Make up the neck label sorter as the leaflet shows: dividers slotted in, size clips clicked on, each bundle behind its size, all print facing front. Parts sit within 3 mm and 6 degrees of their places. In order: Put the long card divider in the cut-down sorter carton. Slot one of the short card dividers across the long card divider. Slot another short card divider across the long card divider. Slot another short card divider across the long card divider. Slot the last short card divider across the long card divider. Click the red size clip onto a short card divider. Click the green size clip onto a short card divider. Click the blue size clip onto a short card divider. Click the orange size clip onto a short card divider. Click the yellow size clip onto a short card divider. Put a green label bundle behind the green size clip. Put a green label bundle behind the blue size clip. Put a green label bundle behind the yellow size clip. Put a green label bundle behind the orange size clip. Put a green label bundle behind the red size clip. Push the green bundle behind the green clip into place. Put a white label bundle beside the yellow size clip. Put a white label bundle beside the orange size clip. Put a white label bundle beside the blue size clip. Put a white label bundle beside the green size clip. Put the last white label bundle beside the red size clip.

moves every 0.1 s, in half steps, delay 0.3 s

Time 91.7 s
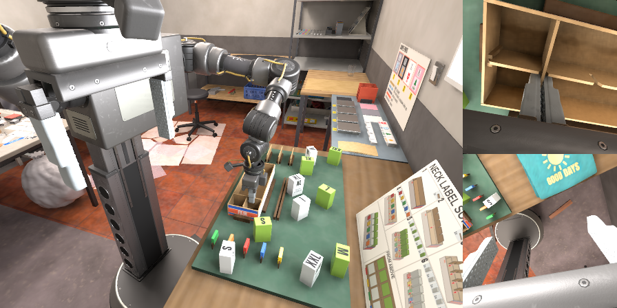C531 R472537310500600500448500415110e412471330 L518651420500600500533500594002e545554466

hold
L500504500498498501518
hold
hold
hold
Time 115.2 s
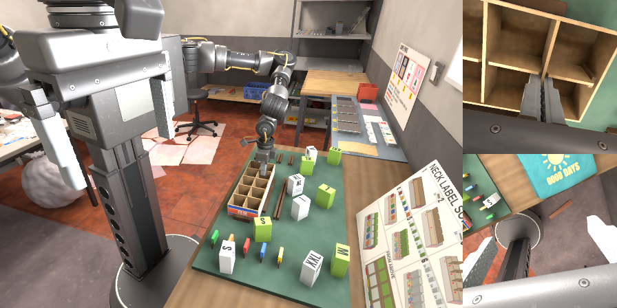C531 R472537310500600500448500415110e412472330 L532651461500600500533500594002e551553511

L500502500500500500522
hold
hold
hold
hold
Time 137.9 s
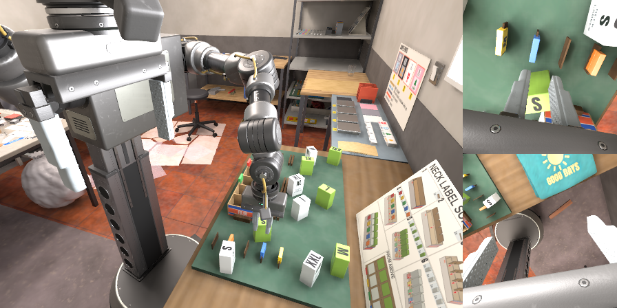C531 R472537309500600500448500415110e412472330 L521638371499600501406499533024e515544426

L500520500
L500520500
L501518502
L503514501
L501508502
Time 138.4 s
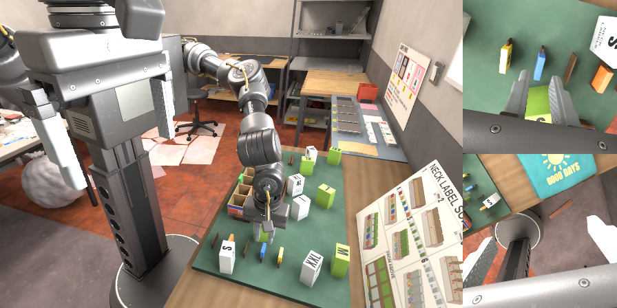C531 R472537310500600500448500415110e412472330 L522642368500600501406500533024e512549424

L500504500
hold
hold
hold
L500512500
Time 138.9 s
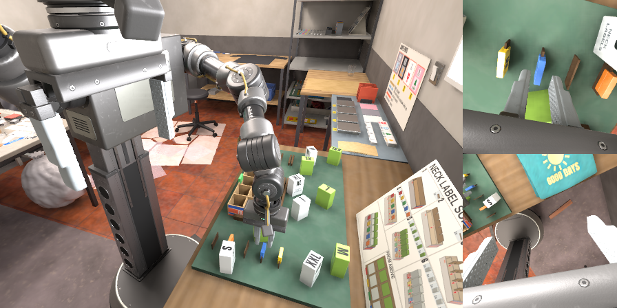C531 R472537310500600500448500415110e412472330 L522645369500600500406500533024e512550424

L500526500
L498536501
L500534500498500501500
L500522500
hold
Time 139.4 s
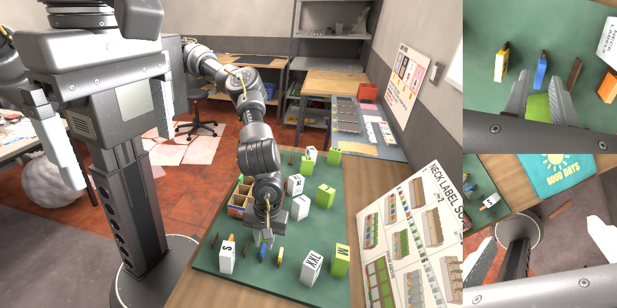C531 R472537310500600500448500415110e412472330 L522649368500600500406500533024e510554423

L500500500
hold
hold
L500500500500500500476
hold
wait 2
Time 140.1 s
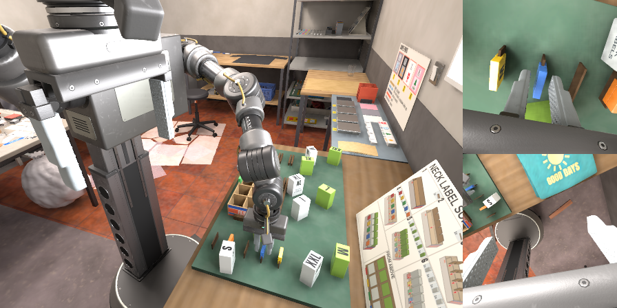C531 R472537310500600500448500415110e412472330 L522652368500600500406500533024e510556423

hold
hold
L500492500
L499478503
L501454502
L500426500
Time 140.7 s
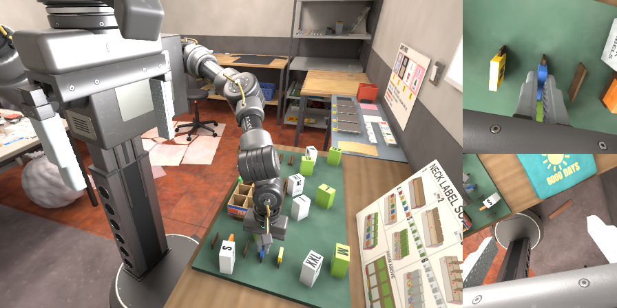C531 R472537310500600500448500415110e412472330 L522652368500600500406500533008e510556423

L499414503e523430510
L497422508
L492446527
L485472553
L475492586
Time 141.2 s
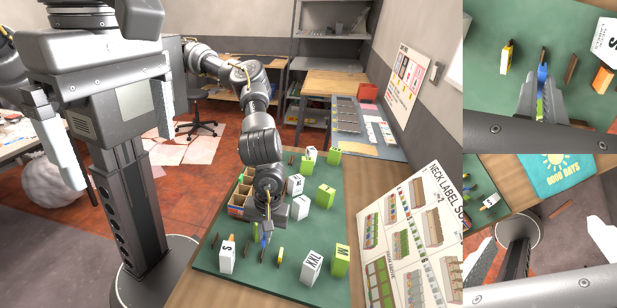C531 R472537310500600500448500415110e412471330 L522638369500600499406500533008e516543426

L468498612
L463500628e577490591
L460506634e563494585
L460514634
L459522632
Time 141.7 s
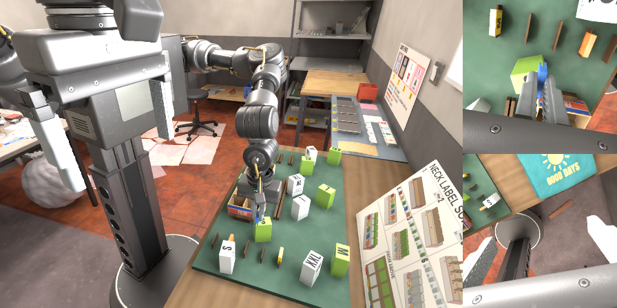C531 R472537310500600500448500415110e412472330 L517632387500600499406501533008e533538443

L462528629
L462532626
L468526607
L476518578
L487510543
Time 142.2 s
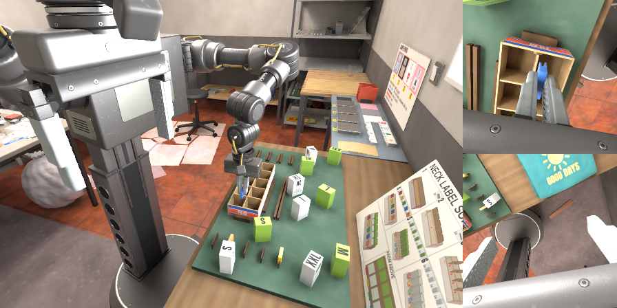C531 R472537310500600500447500415110e412472330 L507636419500600499406501533008e544541462

hold
hold
hold
L500500500
hold
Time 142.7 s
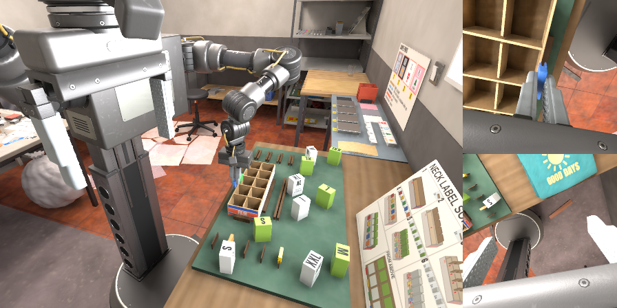C531 R472537310500600500448500415110e412472330 L503640433500600500406500533008e546544467

L500506500e498500496
L500512500e498504496
L500514500
L500512500
L503508501
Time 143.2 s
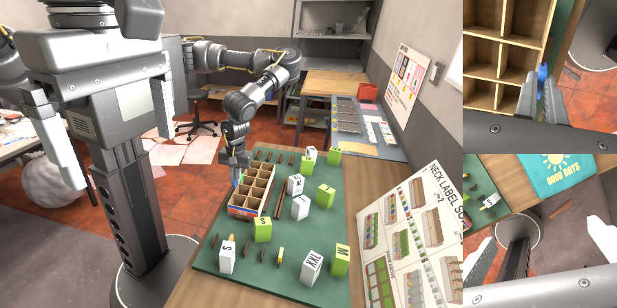C531 R472537310500600500448500415110e413472331 L503641432500600500406500533008e546545466

L504504500
L504502500
L502504499
L500512500
L498520501
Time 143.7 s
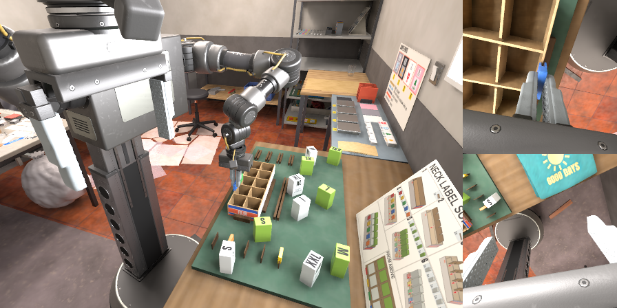C531 R472537310500600500448500415110e413472331 L504643432500600500406500533008e546546467

L498524501
L500524500
L501520502
L501518502
L501506502
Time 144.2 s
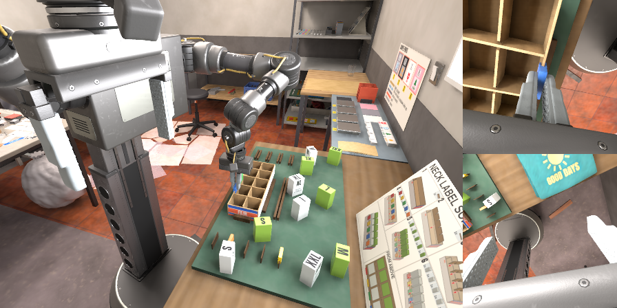C531 R472537310500600500448500415110e413472330 L504646432500600500406500533008e546549467

L501492502
L501490502
hold
hold
hold
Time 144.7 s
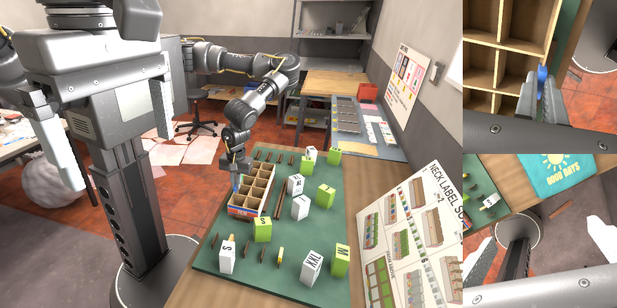C531 R472537310500600500448500415110e413472331 L504645432500600500406500533008e546548467

hold
hold
L500500500502500499516
L498502501
L498504501
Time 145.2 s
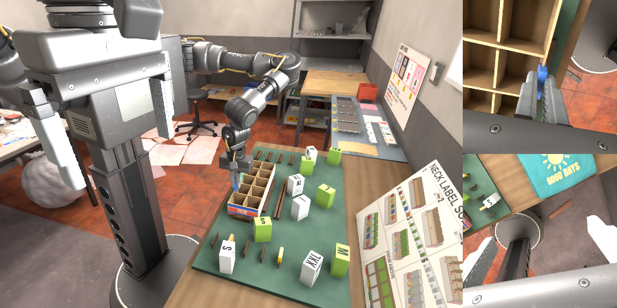C531 R472537310500600500448500415110e413472331 L504645432500600499406500533008e546548467

L500502500
L502498499
L500492500
L500484500
L498476501
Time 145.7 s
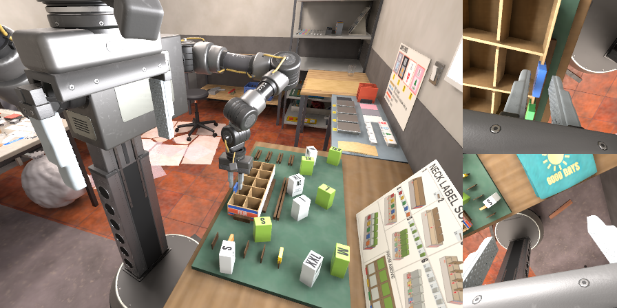C531 R472537310500600500448500415110e413472331 L504645432500600500406500533024e546548467

L500470500
L499472498
L499482485
L496494466
L494498433e477490447
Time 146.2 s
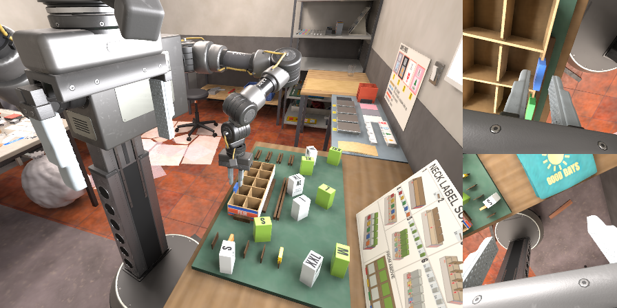C531 R472537310500600500448500415110e413472331 L504640432500600500406500533024e546544467

L493500404
L489502381
L486504374
L486510370
L488518373
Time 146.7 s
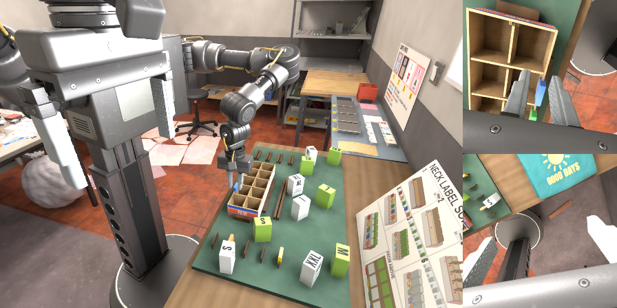C531 R472537310500600500448500415110e413472330 L503638418500600500406500533024e540542454

L489526379e428520414
L491526387e425518422
L493522413
L494514446
L499508476
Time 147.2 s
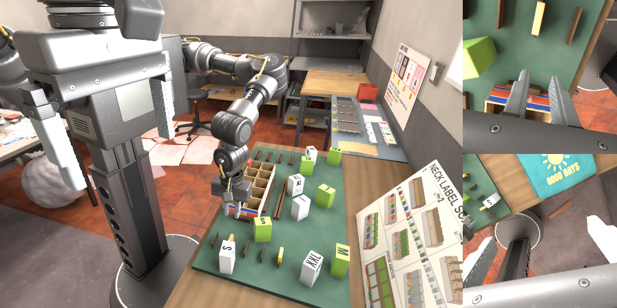C531 R472537310500600500448500415110e412472330 L499642387500600501406499533024e523546433

hold
hold
hold
hold
L500512500
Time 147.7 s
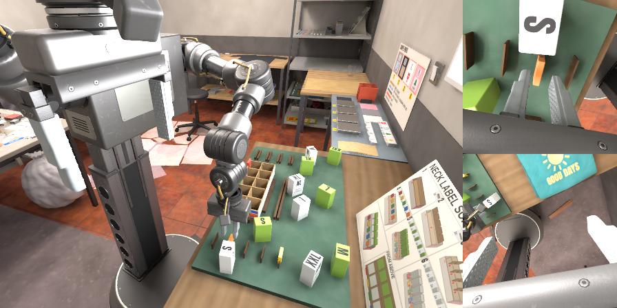C531 R472537310500600500448500415110e412472330 L498645377500600500406500533024e517548428

L502526499
L500536500
L500536500
L501522502
hold
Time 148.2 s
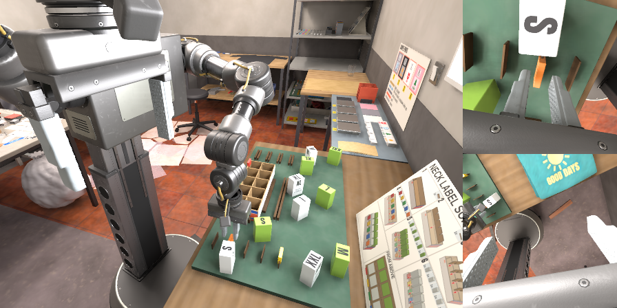C531 R472537310500600500448500415110e412472330 L499648377500600500406500533024e517551427

L500500500500500500500
hold
hold
L500500500500500500476
hold
hold
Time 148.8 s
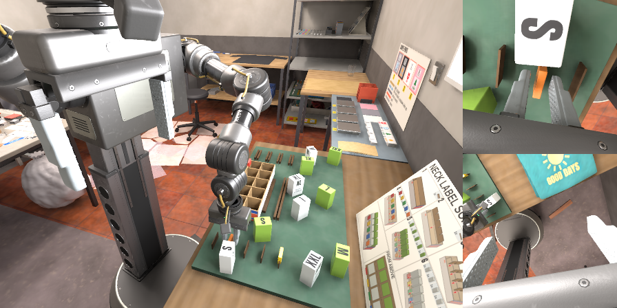C531 R472537310500600500448500415110e412472330 L499652377500600500406500533024e516554427

hold
hold
hold
L500492500
L500480500
L500460500
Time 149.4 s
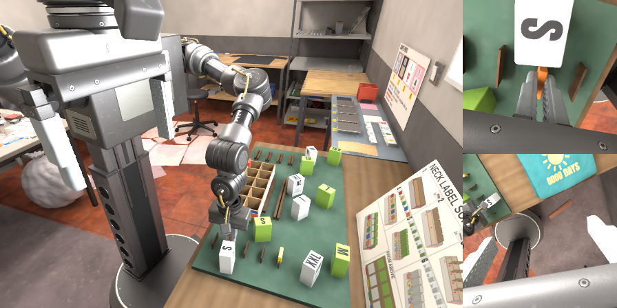C531 R472537310500600500448500415110e412472330 L499652377500600500406500533008e516554427

L501442502
L501438511
L500450525e524458515
L498470553
L500488586
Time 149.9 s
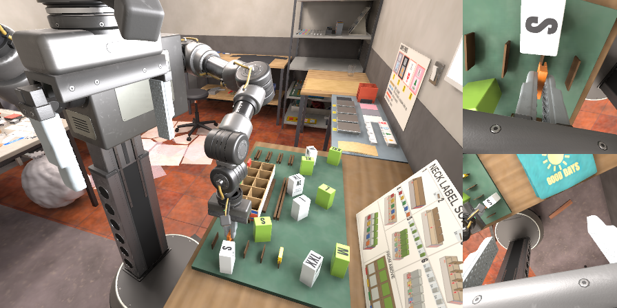C531 R472537310500600500448500415110e412472330 L499642377500600500406500533008e519547429

L501498613
L501502626
L501502626
L498504616e547500563
L497506594
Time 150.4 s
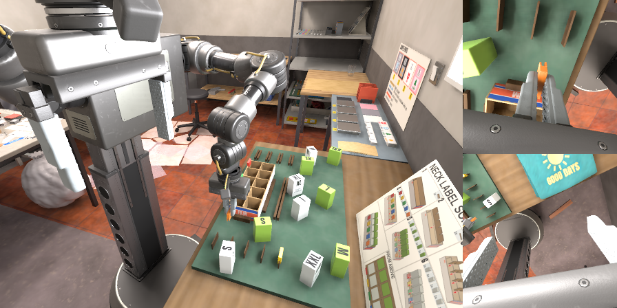C531 R472537310500600500448500415110e412471330 L499638398500600499406500533008e532543442

L497506563
L500506534
L500506513
hold
hold
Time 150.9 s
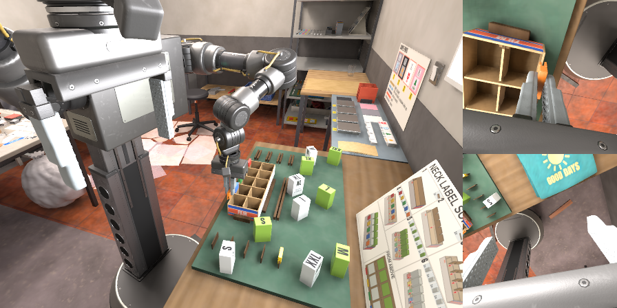C531 R472537310500600500447500415110e413472331 L498639418500600500406500533008e540544454

hold
hold
L500508500
L499514498
L499516498
L500512500
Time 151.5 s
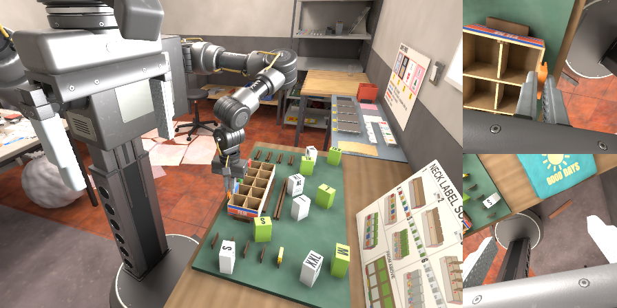C531 R472537310500600500448500415110e413472331 L499640419500600500406500533008e540545454

L503506501
L504502500
L504502498
L500506500
L498514501
